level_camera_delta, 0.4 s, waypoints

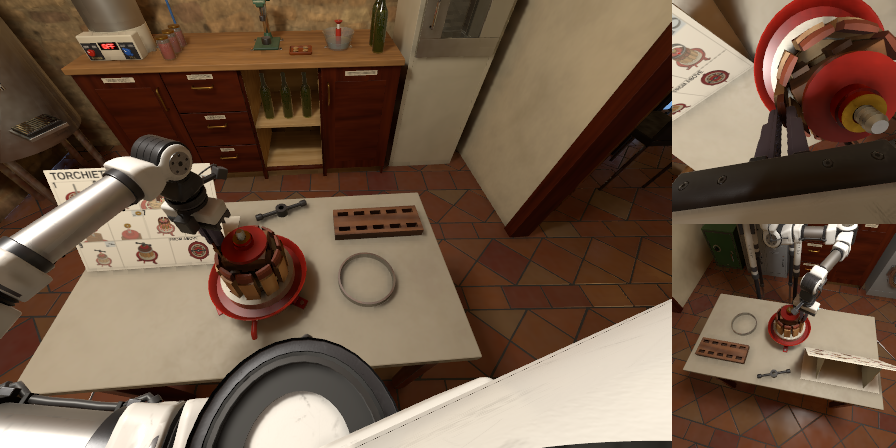R -278 481 348, 1 100 1, 97 -1 -24, 9. Base. Camera 694, 0 77 63, 100 0 0

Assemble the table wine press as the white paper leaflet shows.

R500523501500500500492
